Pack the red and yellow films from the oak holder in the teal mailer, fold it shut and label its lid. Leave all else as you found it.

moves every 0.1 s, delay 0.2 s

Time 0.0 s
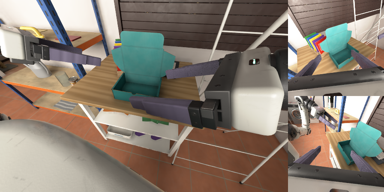C545 R503536293432550554564504576128e597560250 L451535332560550563574495433128e380570281

hold
R500497500 L500497500
R500490500e500490500 L500490500e500490500
R500482500e500482500 L500482500e500482499
R500477500e500477500 L500477500e500477500
R500476500e500476501 L500476500e499476502
R500477500e500477501 L500477500e499477501
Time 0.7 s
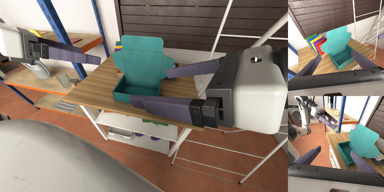C545 R503536293432550554564504576128e597559250 L451534332560550563574495433128e379569282

R500483500e500483498 L500483500e501483498
R500492500e500491497 L500492500e502493497
hold
R500500500
L500499500
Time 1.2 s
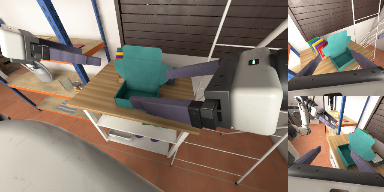C545 R503537293432550554564504576128e597560250 L451535332560550563574495433128e380570281

hold
hold
B499500503
B497500509
B495500517
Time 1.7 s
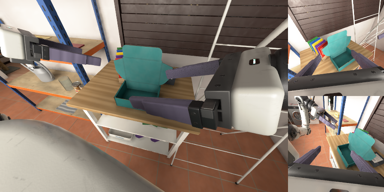C545 R503536293432550554564504576128e597560250 L451535332560550563574495433128e379569281

B492500524
L499500500 B490500531
B487499539
R499500500 B485499546
B484499552
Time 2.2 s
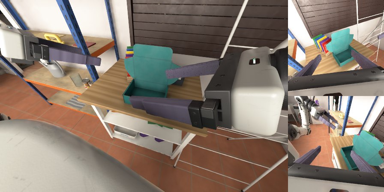C545 R503536293432550554564504577128e597560250 L450535332560550563574495433128e379570281

L499500499 B482499557
B480499562
B478499567
B477499572
B476498576
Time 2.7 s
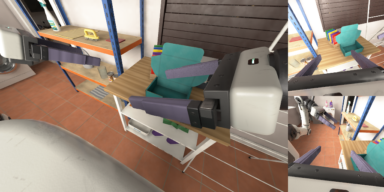C545 R503536293432550554564504577128e597560250 L450535331560550563574495433128e380570281

B475498578
B474498580
B474498582
B474498584
R500500500 L500500500 B474498584
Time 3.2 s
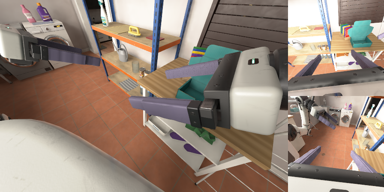C545 R503536293432550554564504577128e597560250 L450535331560550563574495433128e380570281

B473498583
B474498581
B475498579
B476498577
B476498574
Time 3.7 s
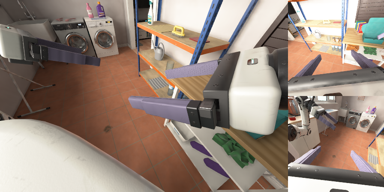C545 R503536293432550554564504577128e597560250 L450535331560550563574495433128e380570281

B477499570
B479499566
B481499561
B483499555
L501500500 B484499548
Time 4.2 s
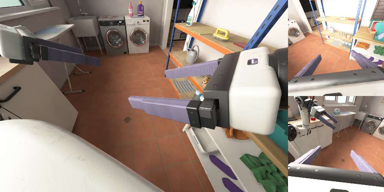C545 R503536293432550554564504576128e597560250 L450535331560550563574495433128e380570281

B486499542
B489500536
R501500500 L501500501 B491500529
B493500521
B496500514
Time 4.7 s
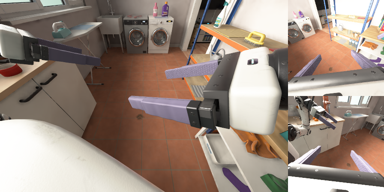C545 R503536293432550554564504576128e597560250 L450535332560550563574495433128e380570281

R501500500 L501500500
B503500497
B509500488
B517500479
R501500501 B526499469
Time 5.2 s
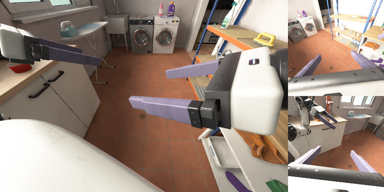C545 R503536293433550554564504576128e597560250 L451535332560549563574495433128e380570282

L502500501 B534499460
L502500501 B541498452
B547498444
L501501501 B552497438
B556496432
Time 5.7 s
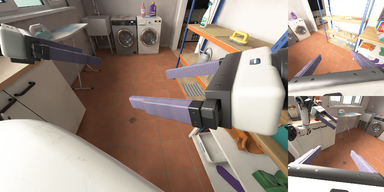C545 R503536293433550555564504576128e597560250 L451535332560550563574495433128e380569281

R501500500 L501500500 B560496427
B563496423
B566495421
R501501500 B567495420
B567495420
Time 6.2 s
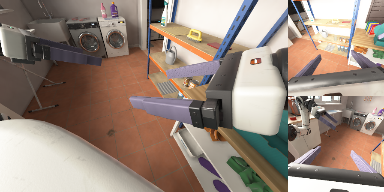C545 R503536293433550554564504576128e598560250 L451535332560550562574495433128e380569281

B565495421
B563495423
B561496427
B557496432
B552497437
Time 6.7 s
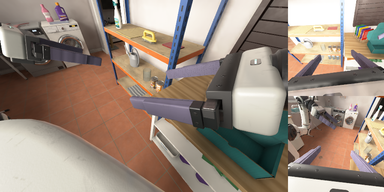C545 R503536293432550554564504576128e597560250 L451535332560550562574495433128e379569281

B546497443
B540498451
B534499460
R499499499 B527500469
B518500478
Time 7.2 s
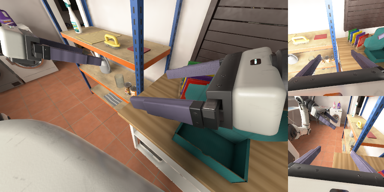C545 R503536293432550554564504577128e597560250 L451535332560550562574495433128e379569281

L498499499 B510500487
R498500499 L498499498
hold
hold
L500500500
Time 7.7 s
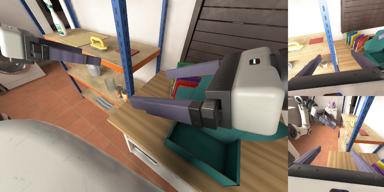C545 R503536293432550554564504577128e597560250 L451535332560550562574495433128e379569281

hold
hold
L505502503500504500460
L512505507500508499460
L522510510500512499460
L531514511500516498500
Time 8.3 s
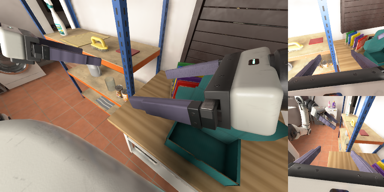C545 R503536293432550554564504576128e597560250 L452535333563550560571495430128e380570281

L540519508501518498460
L546522504503518498460
L551520500504517499464
L554517499504515499500
L555515499505514500500
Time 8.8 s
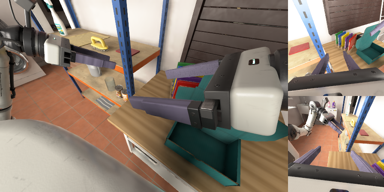C545 R503536293433550554564504576128e597560250 L472545336579547539546495412040e381571283

L553515499505514500500e495465521
L543513499503511500500e494459519
L532510500502508501500e502470520
L528509501502506501500e516498523
L532507502502507501500e534525530
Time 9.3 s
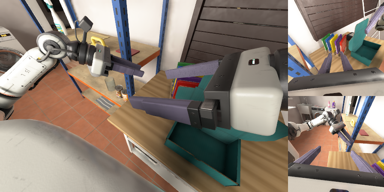C545 R503536293433550554564504576128e597560250 L499553336586546522524501403035e380554293

L541505501502509503500e549531538
L547503503503509505500e558521541
L550501506502509507500
L551500509501509508500
L551499512501509509500
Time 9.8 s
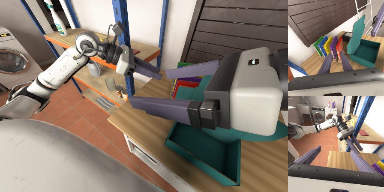C545 R503536293433550554564504576128e597560250 L520557337586551510508506401035e407564313

L550500515501508510500
L549501518500508510500
L546503521499509510500
L540505523498509509500
L534507524498508507500
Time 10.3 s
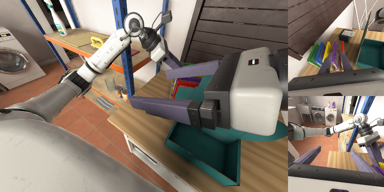C545 R503536293433550555564504576128e597560250 L548557344575566496489506401035e443554326

L526507522498506506500
L518507518499505504500
L509505512499503502500
L503503506
hold
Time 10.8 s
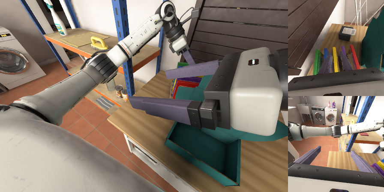C545 R503536293433550554564504576128e597560250 L563560354565574483474500403035e465541324

hold
hold
hold
L503507499
L508516498
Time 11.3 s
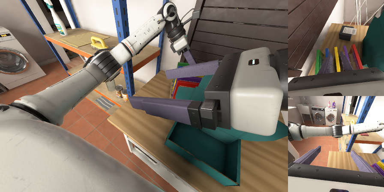C545 R503536293432550554564504576128e597560250 L563561355565574483475500403035e465541324

L512523497
L513525497
L512522497
L509517497
L505509498
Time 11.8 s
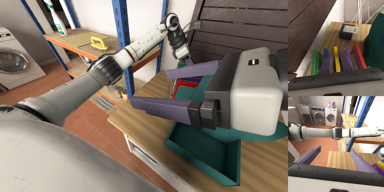C545 R503536293432550554564504576128e597560250 L568571354565574483475500403035e468546323

hold
L500500500
L500500501500500500474
hold
hold
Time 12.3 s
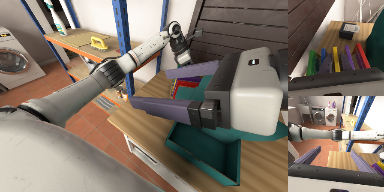C545 R503536293432550554564504576128e597560250 L570574353565574483475500403035e468547322

hold
hold
hold
hold
hold
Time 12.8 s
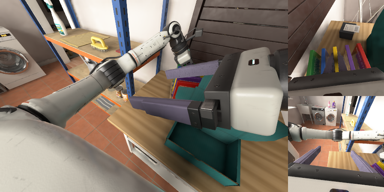C545 R503536293432550554564504576128e597560250 L570574353565574483475500403013e469547322

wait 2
L500490500
L499479500
L497466500501499502500
L491460502502498505500
L474466507503495509500
L458477511504492511500
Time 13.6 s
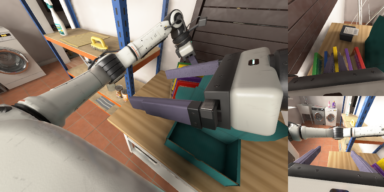C545 R503536293432550554564504576128e597560250 L568561354563576485476500403013e470538323

L451484513504489511500e472494508
L452486510503486510500
L456488504503484507500
L459489499502483505500
L461491490499482503500
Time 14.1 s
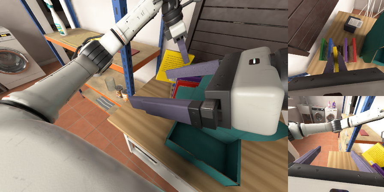C545 R503536293432550554564504577128e597560250 L544551359550587504499505400013e455534327

L464490482497482501500
L465491475496483500500e466501501
L467493471495485499500e465496499
L474495475495489499500e470494498
L483496482495492499500e477490497
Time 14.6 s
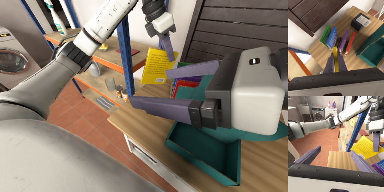C545 R503536293432550554564504577128e597560250 L524546349545588516531501405013e436534328

L492498490
hold
hold
hold
B499500499
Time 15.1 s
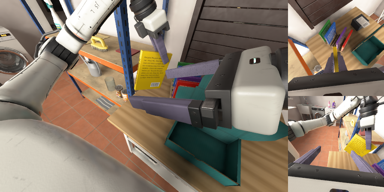C545 R503536293432550554564504576128e597559250 L520545344545588515538497407013e430532327

B491500493
B476500482
B461501470
L500498497 B450502462
B447502459
R500500500 B450502462
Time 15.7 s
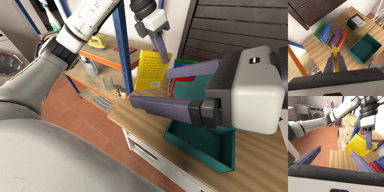C545 R503536293432550554564504577128e596559246 L520545344545588515537497407013e430532325

B460501469
B474501479
B490500491
L500501502
hold
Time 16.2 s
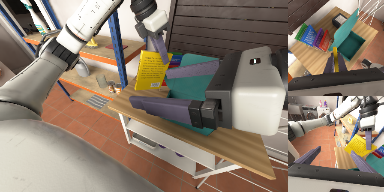C545 R503536293433550555564503576128e597560251 L520545344545588516538497407013e430532328

hold
hold
hold
R501500500500500500460 L501500500
R507501501500500498460 L505501498499498498500
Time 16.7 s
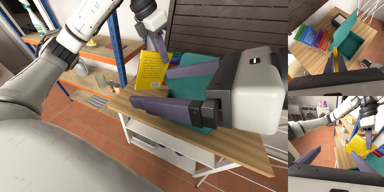C545 R503536293432550554564504576128e597559250 L520545344545588515538497407013e430532327

R516503502499500497460 L510502496498495496500
R527504503498500495500 L517504494497491495500
R536506504498500492500 L524506491496488493500
R542507505498499490500 L527507490495487491500
R544507506498499490460 L526506490495487491500
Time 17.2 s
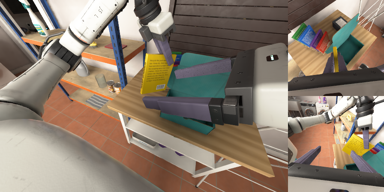C545 R514538295437556553564500577120e603558245 L527547341550585518548490413013e432534328

R545507506497500490460 L526506490495486491500
R546507506497500490460 L527506490495486490500
R546507506498500490476 L526506490495487490500
R545507505498500490500 L525507491495487491500
R545507505497500490500e515486482 L525507491495487491500
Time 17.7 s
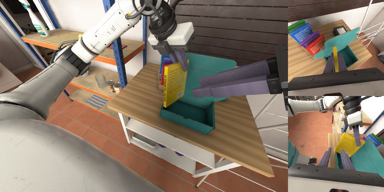C545 R539542298447569550563492578035e611554236 L542551336559577524565472430013e439539328

R545507506497500490500e514485483 L524507491495487490500
R543506505498500491500e511487485 L524507492495486490500
R539506504498500492500e512485482 L524508494495486490500
R530504503499500494500e509486486 L523510496496487490500
R519502503499500496500 L521511499497488491500
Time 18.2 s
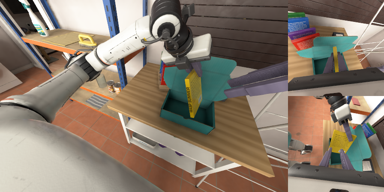C545 R562545300459579546560485579035e618547227 L555555332565568533574453452013e448544327

R509501502 L517510501499491493500
R503501501500500499500 L512508502500494495500
L506505502
R499500500 L501501501500499499500
hold
